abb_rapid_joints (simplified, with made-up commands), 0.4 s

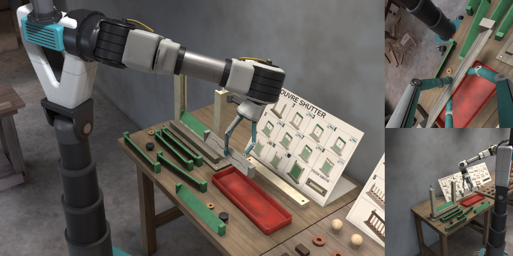R joints 60 69 -86 101 102 -86 54, 345 -377 189, -48 24 -85, 77 -36 -53, 41, tips 0 4 199, 34 20 199, -32 20 199. Torso joints 514. Base. Camera -870 -965 1206, 71 42 -56, 52 -86 0
MoveAbsJ [60.5,68.8,-86.0,100.9,102.3,-86.2,54.0], v10, fine, tool0;
g_MoveTo 40.8;
Set_thumb [0.0,3.5,198.6];
Set_index [33.6,19.8,199.0];
Set_middle [-32.4,19.6,199.3];
Set_torso [514.1];
Set_base [0.0,0.0,0.0];

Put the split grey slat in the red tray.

MoveAbsJ [53.7,65.4,-87.0,82.5,101.4,-82.1,37.9], v300, fine, tool0;
g_MoveTo 41.4;
Set_thumb [0.0,8.2,196.7];
Set_index [33.3,15.8,198.5];
Set_middle [-32.8,15.6,199.1];
Set_base [0.1,0.0,0.0];
